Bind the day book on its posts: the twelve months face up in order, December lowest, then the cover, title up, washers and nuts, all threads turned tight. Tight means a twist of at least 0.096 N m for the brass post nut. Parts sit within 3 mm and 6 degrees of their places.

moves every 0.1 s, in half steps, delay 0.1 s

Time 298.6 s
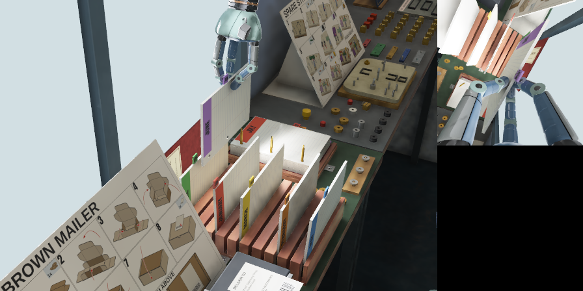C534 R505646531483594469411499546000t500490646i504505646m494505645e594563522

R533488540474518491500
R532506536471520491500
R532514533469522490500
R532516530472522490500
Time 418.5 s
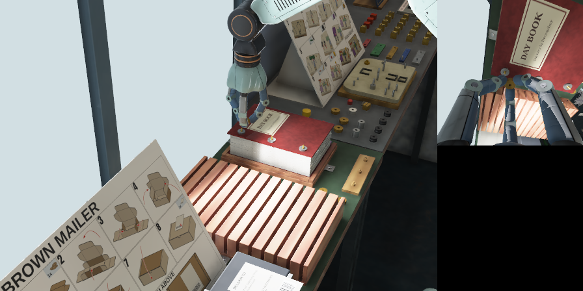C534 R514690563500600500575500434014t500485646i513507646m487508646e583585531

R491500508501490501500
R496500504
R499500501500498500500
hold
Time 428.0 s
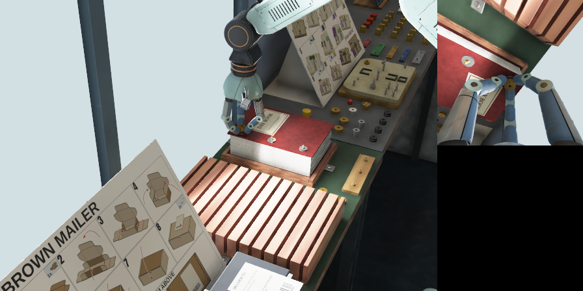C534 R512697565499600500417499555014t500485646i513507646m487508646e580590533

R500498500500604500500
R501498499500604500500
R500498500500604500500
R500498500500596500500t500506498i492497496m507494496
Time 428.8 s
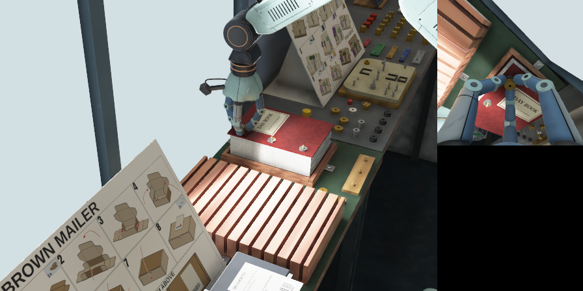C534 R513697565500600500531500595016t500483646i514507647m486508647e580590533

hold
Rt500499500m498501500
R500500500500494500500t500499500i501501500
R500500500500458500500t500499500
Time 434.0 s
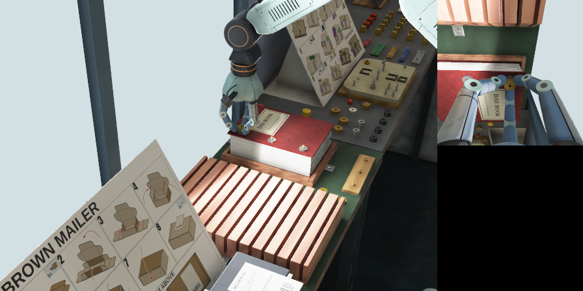C534 R512697565499600500452500588015t500484646i513508646m486507646e580590533

R500498500500604500500t500507497i490495495m510493494
R500498500500596500500t500505498i493496496m508495496
R500498500500566500500t500502499i498499499m503498499
R500498500500532500500t500499500i501501500m499500500
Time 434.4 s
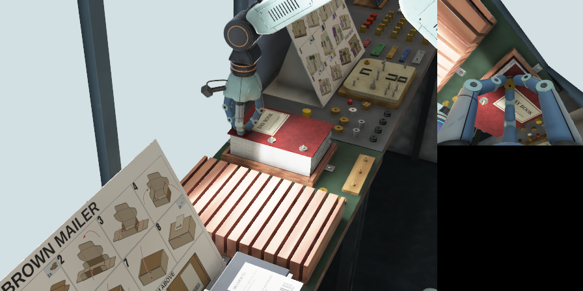C534 R513697565499600500523500597015t500484646i513507646m487507646e580590533

R500498500500512500500t500497500i502502500m497501500
hold
hold
Ri502501500m498501500
R500502500500494500500m499501500
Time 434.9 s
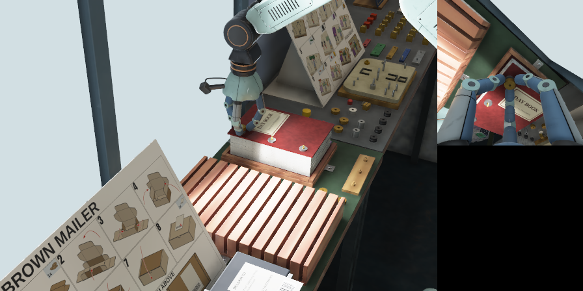C534 R513697565500600500532500595021t500481646i515509646m484508646e580590533

R500502500500458500500t500499500i502501500m499501500
R500500500500418500500m499501500
R500500500500402500500
R501500499500398500500
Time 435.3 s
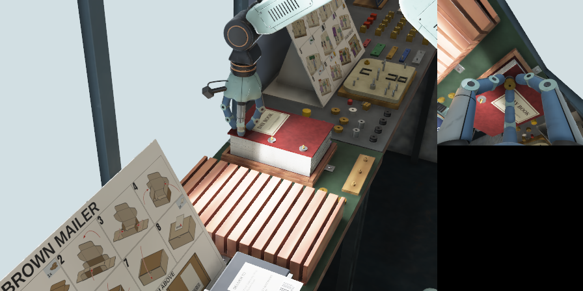C534 R512697565499600500501500600023t500480646i517510646m483509646e580590533

R501500499500398500500
R500500500500398500500
R500500500500398500500
R500500500500400500500
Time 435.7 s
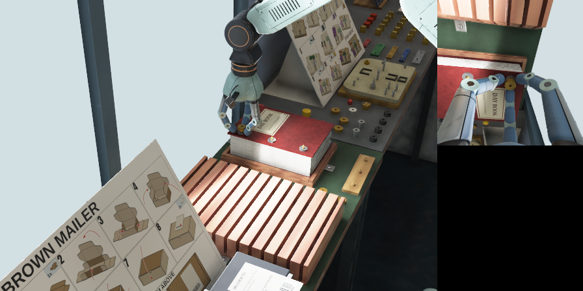C534 R513697565499600500430499572024t500480646i517510646m482510646e580589533

R500500500500398500500
R499500501500398500500
R499500501500398500500
R500500500500398500500
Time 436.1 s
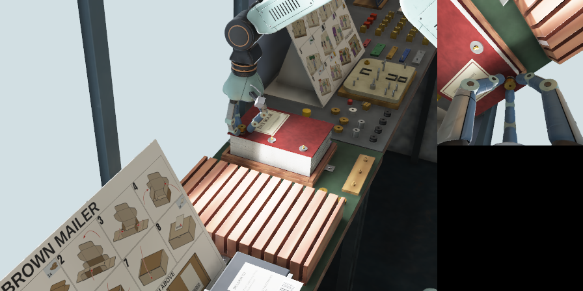C534 R512697565499600500400499503024t500480646i517510646m482510646e580589533

R501500499500398500500
R500500500500398500500
R500500500500400500500
R500500500500400500500
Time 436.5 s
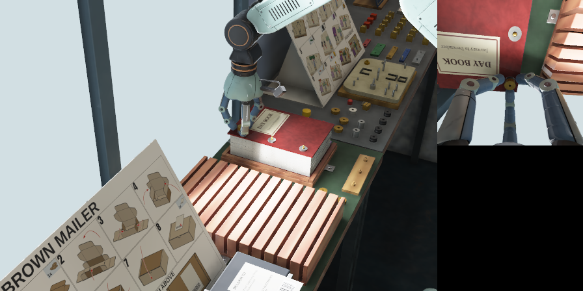C534 R513697565499600499427498432024t500480646i517510646m482510646e580590533

R500500500500398500500
R500500500500398500500
R500500500500398500500
R500500500501398501500
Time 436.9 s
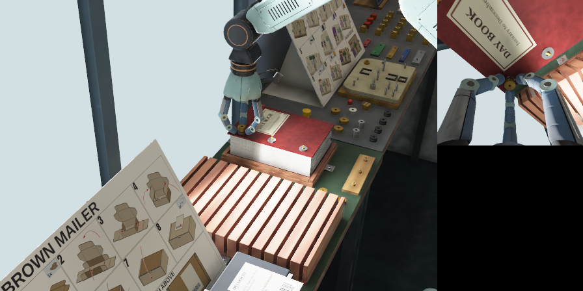C534 R513697565500600499495499400024t500480646i517510646m482510646e580590534

R500500500501398501500
R500500500500404500500t500503500i497498500m504498500
R500500500500426500500
R500498500500452500500t500503500i497498500m504498500
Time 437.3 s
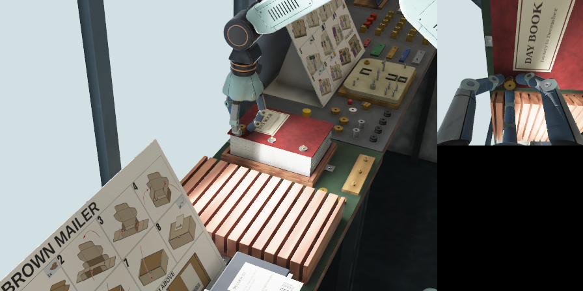C534 R513697564500600499565499424023t500481646i517510646m483510647e580590533

R500498500500478500500t500503501i496498500m505498500
Rt500499500i496498500m502499500
Rt500501500i499499500m502499499
Rt500504498i496497497m506497497
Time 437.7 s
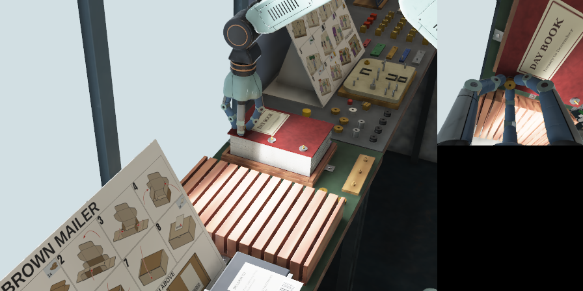C534 R513697564500600499580500441018t500482647i514509647m486508647e580590533

R499500501500506500500t500508497i492495495m510495495
R500500500500544500500t500509496i490494494m512494494
R500500500500584500500
R500500500500600500500m510493494
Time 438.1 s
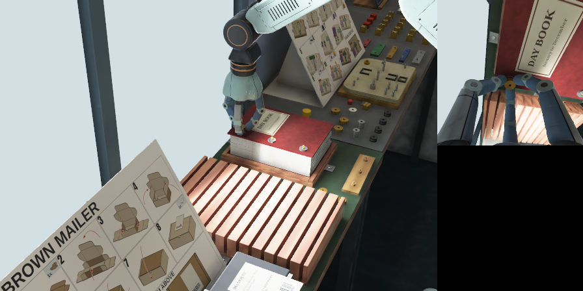C534 R513697564500600499565499424015t500484646i514507646m487508647e580590533

R501500501500604500500t500507497
R501500501500602500500i489496495
R500500500501602499500
R500500500500604500500
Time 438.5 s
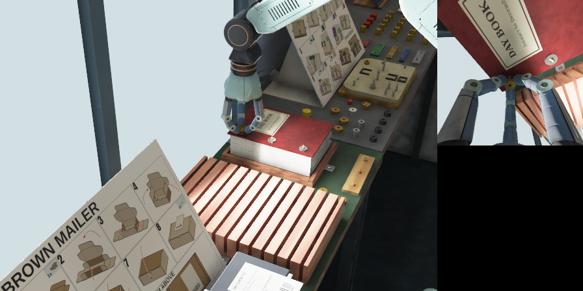C534 R512697565499600499492499400015t500484646i514507646m488508646e580590533

R500500500500604500500
R501498501499604499500
R500500500499604499500m509492495
R500500500500604500500
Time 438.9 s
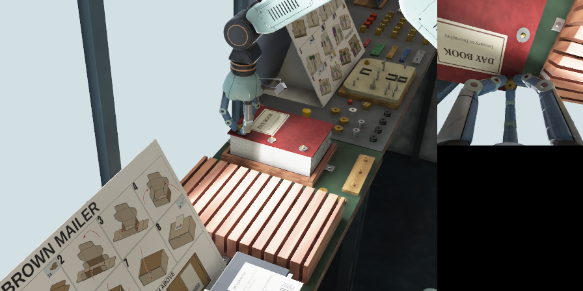C534 R512697565499600499424499435015t500484646i514507646m487508646e580590533

R501498499500604500500
R501500499500604500500
R500500500500604500500
R500498500500604500500
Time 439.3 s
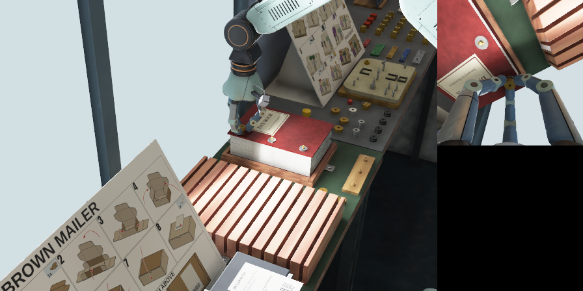C534 R512697565499600499400499509015t500484646i513508646m487507647e580590533

R500500500500604500500
R500500500500604500500
R500498500500604500500
R500498500500604500500
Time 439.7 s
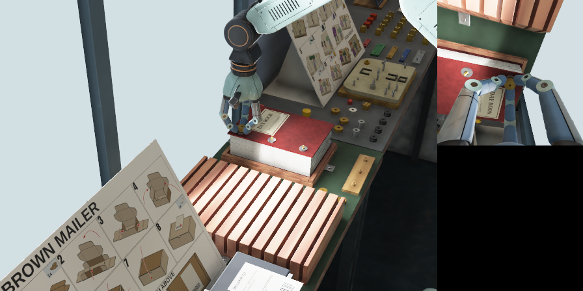C534 R513697565499600500436500577015t500484646i513508646m487507647e580590533

R500500500500604500500
R500500500500604500500
R500498500500598500500t500505497i492497496m507494495
R500500500500566500500t500502499i497499499m503498499
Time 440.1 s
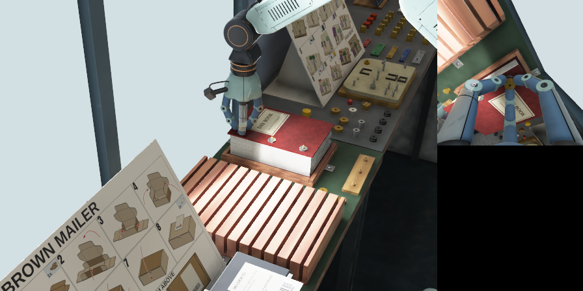C534 R513697565500600500509500600015t500484646i513508646m487507647e580590533

R500500500500532500500t500499500i501501500m499501500
R500498500501512501500t500497500i503502500m497502500
Rt500497500
Ri502501500
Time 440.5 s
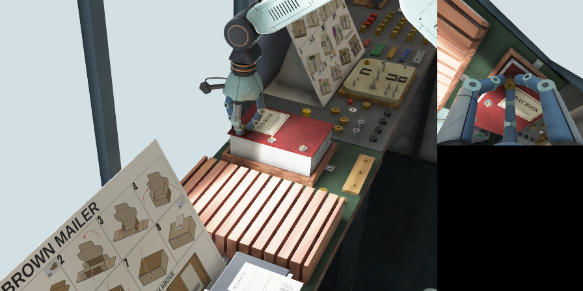C534 R513697565499600500532500595019t500482646i515509646m485509647e580590533

Rm498501500
R501500499499492499500i501501500m498501500
R501500499500456500500
R500502500500418500500t500499500i501501500
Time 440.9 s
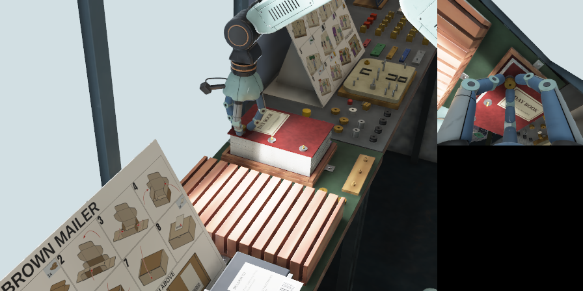C534 R513697565499600500526500597023t500480646i517510646m483510647e580589533

R500500500500402500500
R500500500500400500500
R500500500500398500500
R500500500500398500500
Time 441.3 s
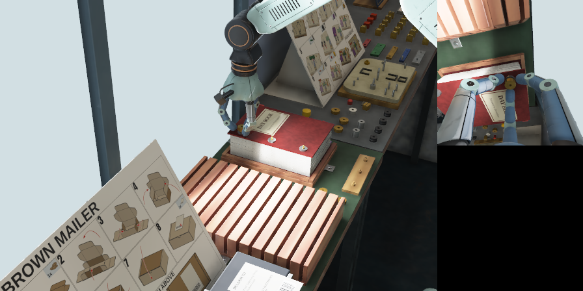C534 R513697565499600500454499589025t500479646i517510646m482510647e580589533

R500500500500398500500
R500500500500398500500
R500500500500398500500
R499500501500398500500
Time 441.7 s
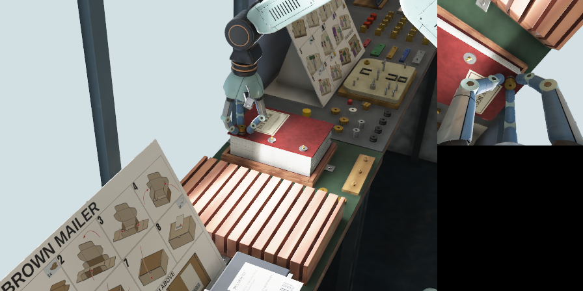C534 R513697564499600499405499531025t500479646i517510646m482510647e580589533

R499500501500398500500
R500500500500400500500
R501500499500398500500
R500500500500398500500
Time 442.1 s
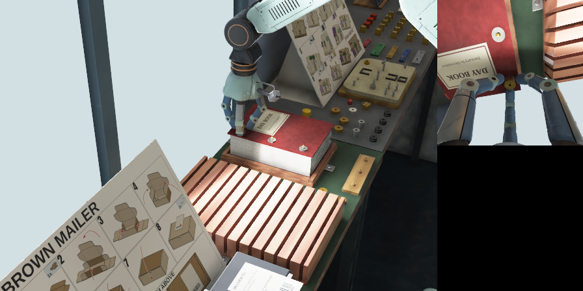C534 R513697565499600499410498456025t500479646i517510646m482510647e580590533

R500500500500398500500
R500500500500400500500
R500500500501398501500
R500500500501398501500
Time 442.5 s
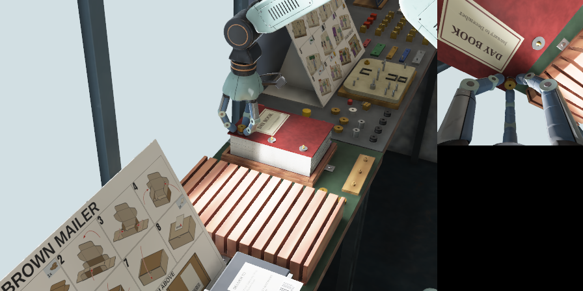C534 R513697565499600499467499406025t500479646i517510646m482510647e580590534

R500500500500398500500
R500500500500400500500
R500500500500398500500
R500500500500404500500t500504500i497498500m504498500
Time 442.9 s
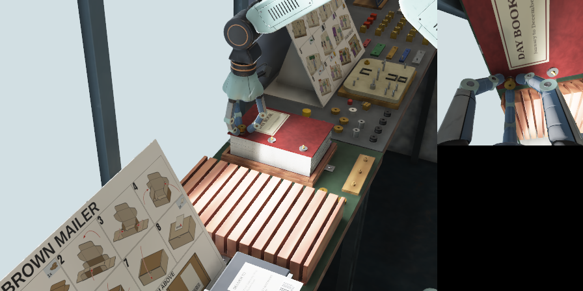C534 R513697565500600499542499409025t500479646i517510646m482510647e580590534

R500500500500426500500
R500500500501452501500t500504500m504497500
R500500500501476501500t500504500i497498500m505497500
Rt500499500i497498500m501500499
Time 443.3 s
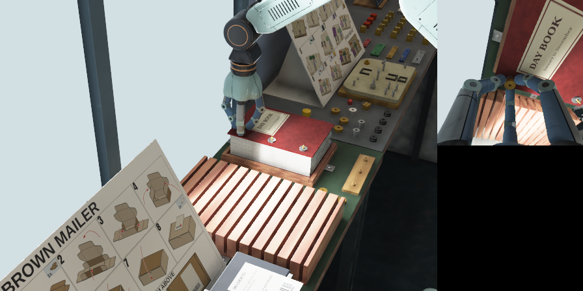C534 R513697565499600500580500440018t500483646i515509646m485508647e580590533

R500500500t500501500i500499500m502499499
Rt500504498i496497498m506497497
R500500500500508500500t500507497i493496496m509495496
R500500500500544500500i494497497m508496497
R500500500500582500500i493496496m508495496
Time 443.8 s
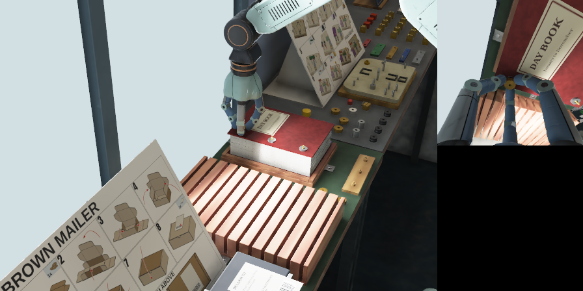C534 R513697565499600500579500439016t500484646i514508646m486508647e580590533

R500498500499600499500
R500498500499602499500t500507497i491496496m508493495
R500500500500604500500i490496495m509492494
R500500500500606500500t500508496
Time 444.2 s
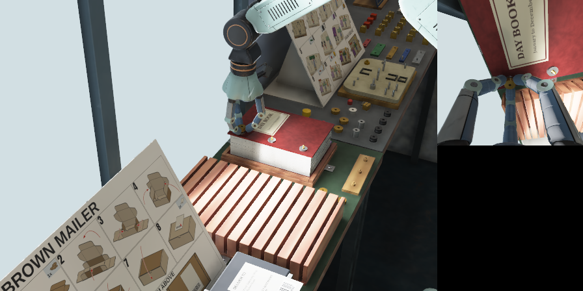C534 R513697564500600499522499402015t500484646i514507646m487508647e580590533

R501498501500604500500
R501498501500604500500
R500498500500604500500
R500498500500604500500
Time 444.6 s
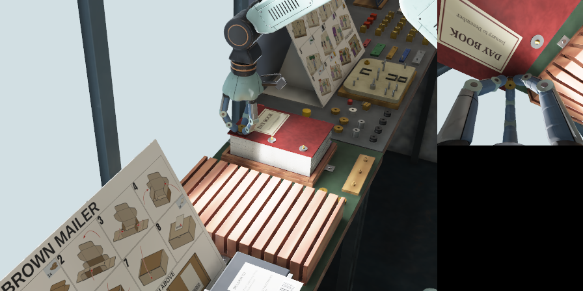C534 R513697565499600499446499416015t500485646i514507646m487508646e580590533

R500498500500604500500
R500498500500604500500
R500498500499604499500
R500498500499602499500
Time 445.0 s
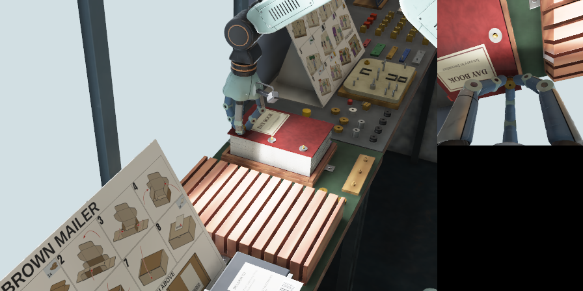C534 R512697565499600500402499480015t500484646i514507646m487508646e580589533

R500498500500602500500
R501498499501604501500t500508497i489497495m509492495
R501498499500604500500
R500498500500602500500
